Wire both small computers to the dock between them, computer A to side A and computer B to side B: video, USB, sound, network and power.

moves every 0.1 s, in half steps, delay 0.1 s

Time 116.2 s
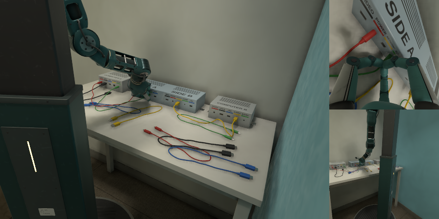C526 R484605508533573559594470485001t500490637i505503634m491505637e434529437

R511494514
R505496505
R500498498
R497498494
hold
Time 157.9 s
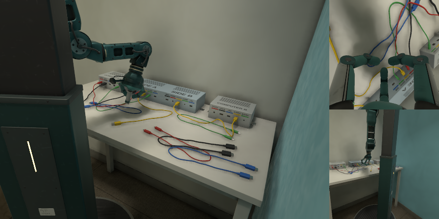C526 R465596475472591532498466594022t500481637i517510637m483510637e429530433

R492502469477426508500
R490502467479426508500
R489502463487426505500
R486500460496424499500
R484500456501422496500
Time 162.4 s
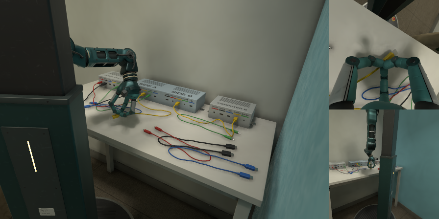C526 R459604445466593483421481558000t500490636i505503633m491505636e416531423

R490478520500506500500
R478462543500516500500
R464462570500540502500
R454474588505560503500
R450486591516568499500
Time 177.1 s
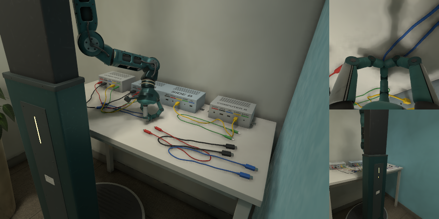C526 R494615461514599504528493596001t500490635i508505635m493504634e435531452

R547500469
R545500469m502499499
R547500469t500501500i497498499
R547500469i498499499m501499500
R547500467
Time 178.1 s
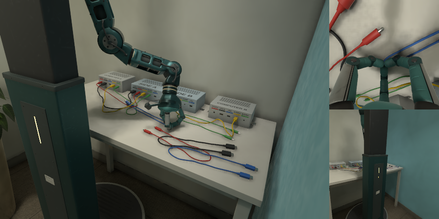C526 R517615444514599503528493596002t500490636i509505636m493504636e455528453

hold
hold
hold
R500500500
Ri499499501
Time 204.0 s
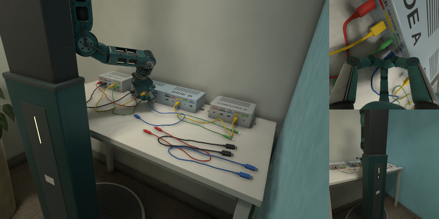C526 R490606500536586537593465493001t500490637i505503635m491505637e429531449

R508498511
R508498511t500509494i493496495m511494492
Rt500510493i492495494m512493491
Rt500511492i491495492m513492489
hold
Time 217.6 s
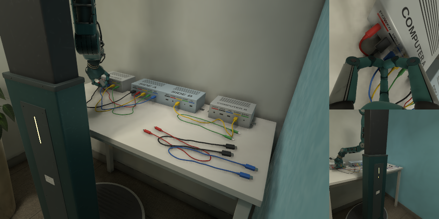C526 R420606541531586541595472486001t500490636i506503634m491505637e431531454

Rt500510493
hold
R504500511t500511492i489494492m515491488
R507500515t500515488i485491486m520489482
R512498520t500516487i484491485m520488480
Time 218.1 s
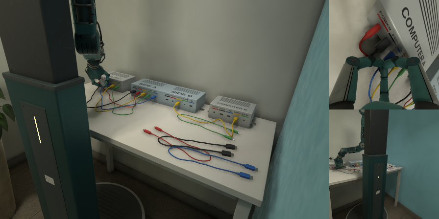C526 R420606541531586541595472486001t500490636i505503634m491505637e431531454

R513498524
R515496528
R516498530
R518498529
hold
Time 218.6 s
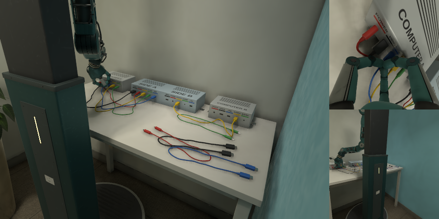C526 R421606542530587540595473487000t500490636i505503634m491505637e431531455

R515498528
R510498519
R501500508
R498500502
R496502499
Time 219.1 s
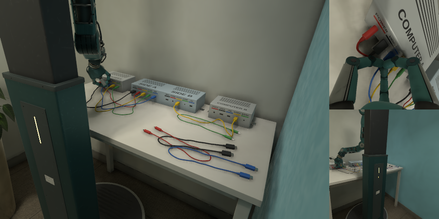C526 R421606542531586541595472486000t500491636i505503634m491505637e431531455

hold
R498502498
R498502498
hold
hold
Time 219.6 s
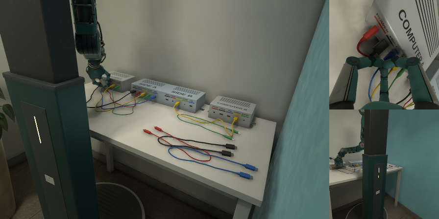C526 R421606542531586541595472486000t500491636i505503634m492505637e431531454

hold
hold
hold
R500502500
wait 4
Rt500516487i483490484m521488480
Rt500513489i486492487m518490483
Rt500504495i495497495m508495492
Rt500495499i506504501m497502498
Rt500492500i510505502m493504499
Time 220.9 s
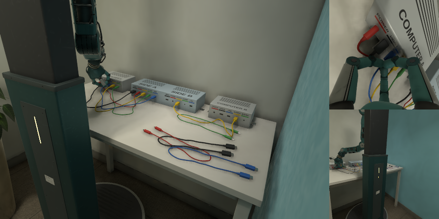C526 R421606542531586541595472486000t500491636i506503634m492505637e431531454

Rt500491501i510506503m492505500
Rt500491503i506503502m492504502
Rt500491503m494503502
R498502500
R495500497t500493503i502501501
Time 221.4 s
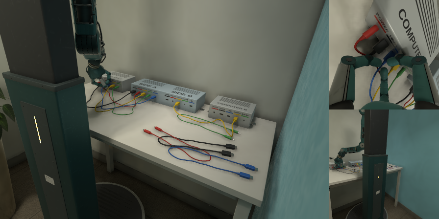C526 R421606542531586541595472486017t500484635i514508636m484509636e431531454

R492496489t500493503i503502501m497502501
R488484480t500493504
R485468474i501500500
R485444474t500500501m501499500
R490424479t500504499m502499500
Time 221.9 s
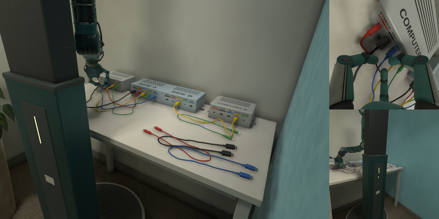C526 R418602538531586541595472486027t500476638i517510637m481511637e432531450

R490424478t500505498
R484438470m502499500
R485462472
R491482485
hold
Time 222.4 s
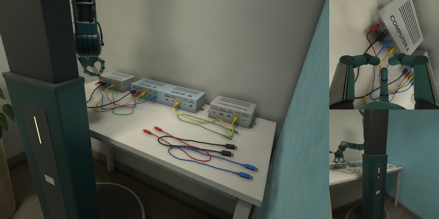C526 R415586532531586541595472486022t500481637i517510637m483510637e435531443

hold
hold
hold
B499500501
B493500503
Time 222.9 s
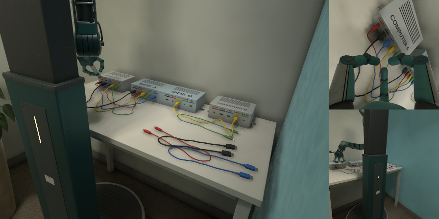C526 R415586531531586541595472486022t500481637i517510637m484509637e435531443

B482500508
B470500515
B458499521
B449499525
B440498528
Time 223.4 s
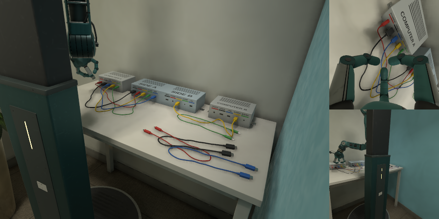C526 R407586522530586542595472489022t500481637i517510637m484509637e430531433

R497498496 B435498530
B432498532
R500500500 B431498531
B433498531
B436498529
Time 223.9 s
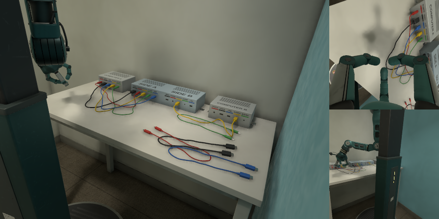C526 R384586488525586545596472499022t500481637i517510637m484509637e417531403

B443499527
B450499523
B461499519
R503502506 B472499514
B484500507
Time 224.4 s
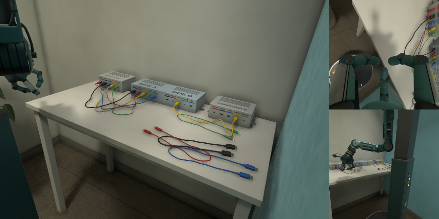C526 R368585457521585548596472508022t500481637i517510637m484509637e409531377

B494500500
B500500494
B501500488
B500500481
B500500475
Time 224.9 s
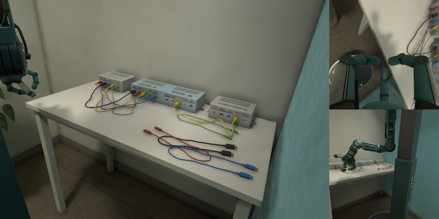C526 R368586454521586547596472508022t500481637i517510637m484509637e408531373

R501498496 B500500468
B500500461
B500500455
B500500449
B500500444
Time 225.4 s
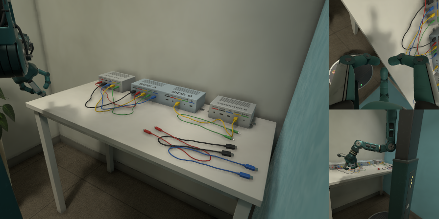C526 R379586457527586544596472497022t500481637i517510637m484509637e409531371

R502500500 B500500438
B500500434
B500500429
B500500425
B500500421
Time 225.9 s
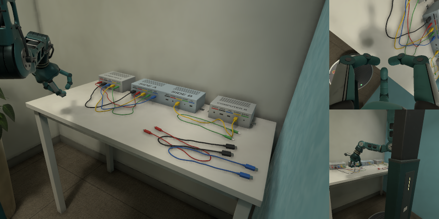C526 R402586459536586537593472475022t500481637i517510637m484509637e412531369

B500500419
B500500416
B500500414
B500500412
B500500410
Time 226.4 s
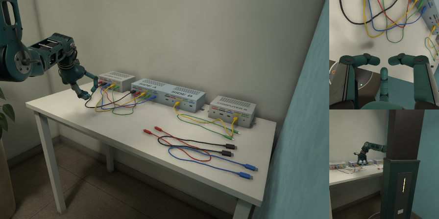C526 R430586454545586525582472449022t500481637i517510637m484509637e414531365

B500500409
B500500410
B500500410
B500500412
B500500413
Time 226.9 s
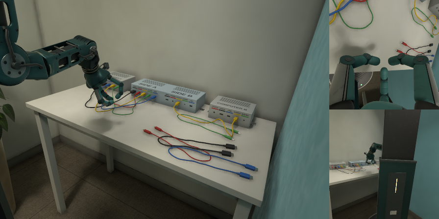C526 R459586440551586510561472426022t500481637i517510637m484509637e414531360

B500500415
B500500417
B500500421
B500500424
B500500428
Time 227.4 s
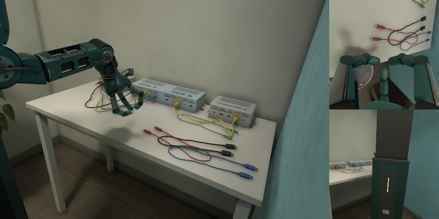C526 R480586418551586494536472411022t500481637i517510637m484509637e414531356

B500500433
B500500438
B500499443
B500499448
B500499454
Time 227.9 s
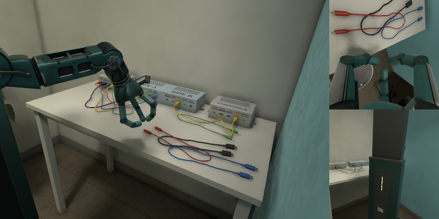C526 R491586398548586482514472405022t500481637i517510637m484509637e412531352

R500500502 B500499460
B500499466
B500499473
B500499480
B500499487
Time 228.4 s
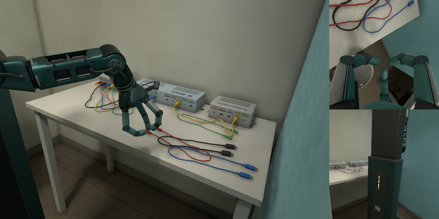C526 R495586385545586476501472404022t500481637i517510637m484509637e411531351

B500499493
B503499502
B511500514
R500500502 B522500528
B533501542
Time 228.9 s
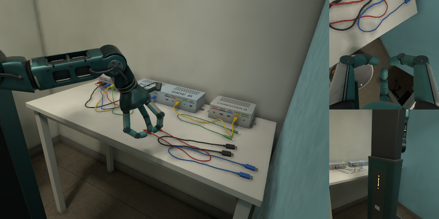C526 R497585383545586475499472404022t500481637i517510637m484509637e413531350

B543502555
B552503566
R504502501 B559504573
B565505579
R501500504500498500500 B568506582
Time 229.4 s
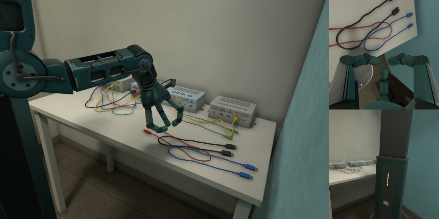C526 R513586395549586484517472405022t500481637i517510637m484509637e436531348

B570506584
B570506583
B569506580
B566506576
B560505569
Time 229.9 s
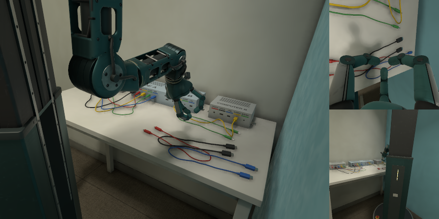C526 R534586421552586499545472415022t500481637i517510637m484509637e474531353

B553504560
B545503550
B536503539
R497500496 B525502527
B514502514
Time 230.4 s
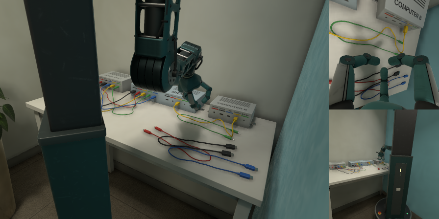C526 R543586443550586510562472426022t500481637i517510637m484509637e499531363

R497498496500502500500
hold
hold
hold
hold
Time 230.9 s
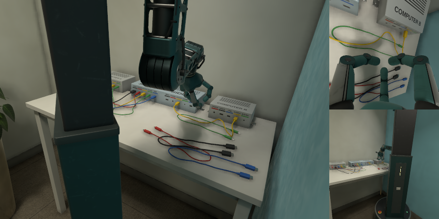C526 R545586445550586511563472427022t500481637i517510637m484509637e503531365

hold
hold
hold
hold
R520508496500494500500t500495500i504502500m495503500 B500500500
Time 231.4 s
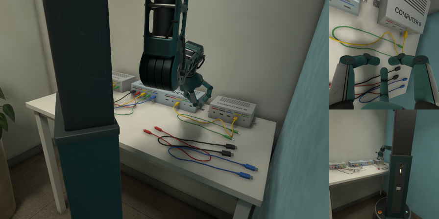C526 R545586446550586511563472427022t500481637i517510637m484509637e503531365

R537516493498484502500t500489500i509505500m490506500
R541518492497462505500t500486503i513508504m486508504
R531512494495442505500t500487507i513508508m487508508
R524508496493430505500
R520506496493426503500
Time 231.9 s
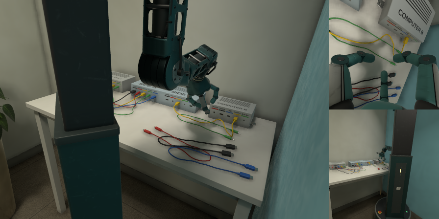C526 R551589444544587521579473445051t500466640i529517641m470517641e502531369

R518506497491426504500
R518506497490426502500
R520506498490426502500
R518506499490426500500
R518506499492428491500t500499501
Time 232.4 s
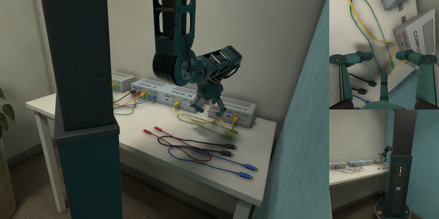C526 R556591444522590537596474507060t500463644i533519645m467519645e512531379

R516506497497428484500
R513506495500430480500
R514504497500430478500
R512506498496430480500
R514504499493428483500
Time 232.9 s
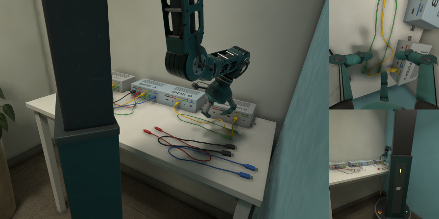C526 R559592443508590543568463563060t500462645i533519645m467519645e518530385

R514504501488428488500
R514504501484428491500
R514504501479430498500
R514506501478430502500
R514506501482430499500
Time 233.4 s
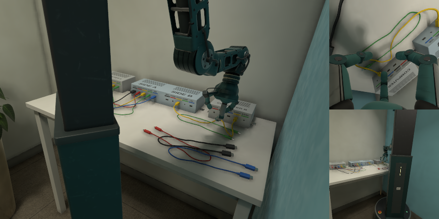C526 R563593443491594533513468594060t500462645i533519645m467519645e525527393

R514506501489428496500
R512506500497428493500
R514506499502428491500
R514506497504428491500
R516506497504426491500
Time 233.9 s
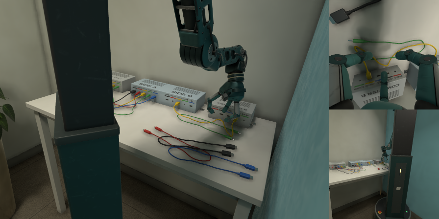C526 R566595442480597515453477585060t500462645i533519645m467519645e527524399

R516508497506426491500
R516510499507428493500
R516510499507436495500
R518510497505448495500
R521512494504468497500
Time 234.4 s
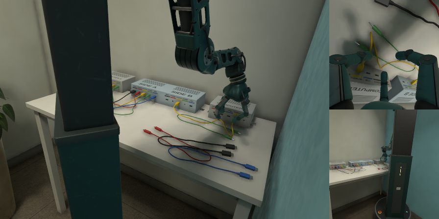C526 R570597442479598506410479538060t500462645i533519645m467519645e524526395

R526514495
R518510499502498500500
hold
R500502500
hold
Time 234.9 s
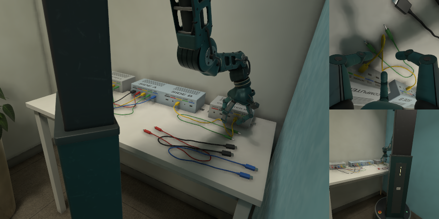C526 R575600441480598505405479525060t500462645i533519645m467519645e526526395

hold
R500520500
R500538500
R500540500
R502530500
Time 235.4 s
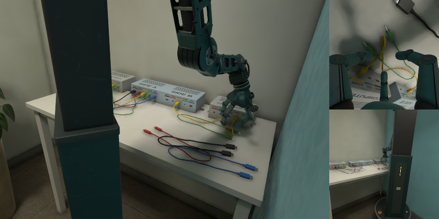C526 R575604441479598505405479525060t500462645i533519645m467519645e527526396

R510516490
R517506483
R522502477
R522502477
R524500477
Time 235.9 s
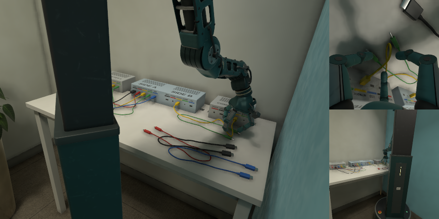C526 R578608438480598505405479525060t500462645i533519645m467519645e529525396

R522498477
R522498477
R522500477
R524500477
R524500477
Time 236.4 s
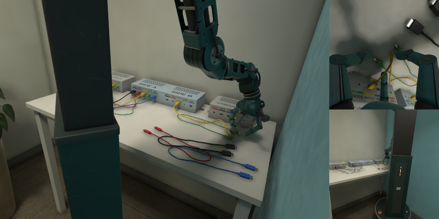C526 R583608432480598506405479525062t500462645i533519645m464521645e531525394

R524500475m505497499
R524498477m507496499
R519486484m508495499
R511472494t500502498i498499497m507496496
R502458500t500507492i493496492m508495491
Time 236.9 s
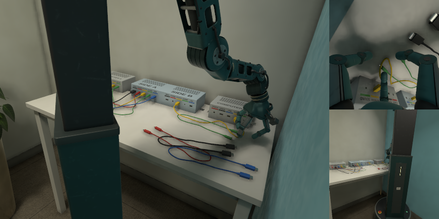C526 R588607427480598505405479524061t500462645i533519645m466520645e533525392

R498454500t500511492i490494492m509495492
R498468500i490495495m508495495
Rt500505498i492495499m506497499
Rt500503500i495497500m505497500
Rt500503500i496497500m504498500
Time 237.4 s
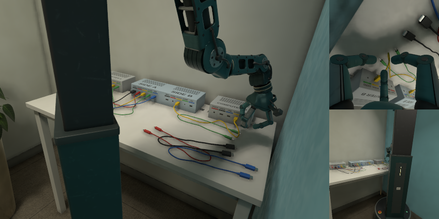C526 R589599427480598505405479525035t500473637i521512637m478513636e531526391

Rt500503500i497498500m504498500
Rt500505500m503498500
Rt500503499i497499498m502499498
Rt500508496i491495494m509495494
R485494507500498500500t500500499i499499499m501499499
